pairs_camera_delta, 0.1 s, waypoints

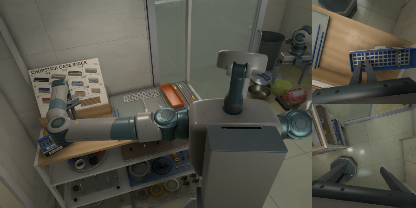R 694 -114 1163, 7 79 61, 99 0 -11, 128. L -482 112 1303, 8 79 60, -72 46 -52, 14. Base. Camera 951, -7 -79 -61

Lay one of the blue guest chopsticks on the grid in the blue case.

R: position x=+1 y=+0 z=+0 rotation rx=+0.1 ry=+0.0 rz=+0.0 | L: position x=+45 y=-19 z=+9 rotation rx=-2.7 ry=-29.8 rz=-23.2 | base forward=+0 left=-1 turn_left=-0.1
